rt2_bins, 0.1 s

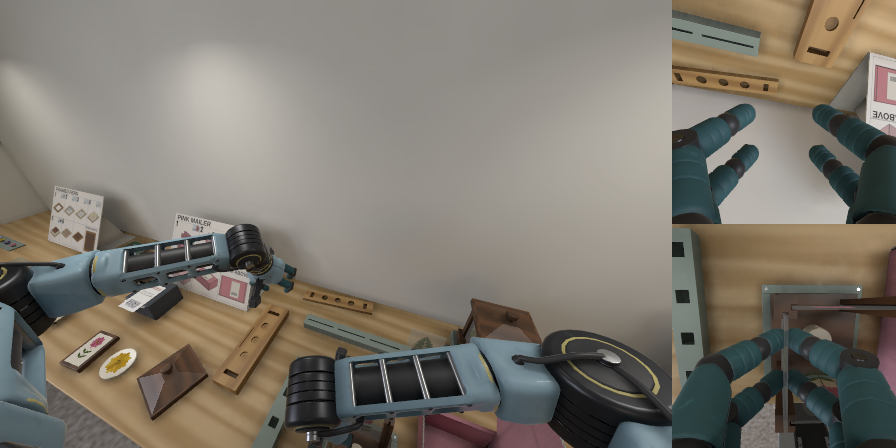R 304 102 982, 22 -3 -97, 2 -100 3, 0, tips 19 -5 130, 19 7 131, -19 7 130, -19 -5 130. L 504 345 1071, 46 11 -88, -24 97 0, 41, tips 19 29 131, 19 -29 131, -19 -29 131, -19 29 131. Base. Head 21 30. Camera 138 35 1522, 81 30 -51, 35 -94 0

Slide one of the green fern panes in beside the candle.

0 128 128 124 128 128 128 254 128 128 128 128 128 128 128 128 128 128 128 128 128 128 128 128 128 128 160 128 128 128 128 128 128 128 128 128 128 128 128 128 128 128 128 128
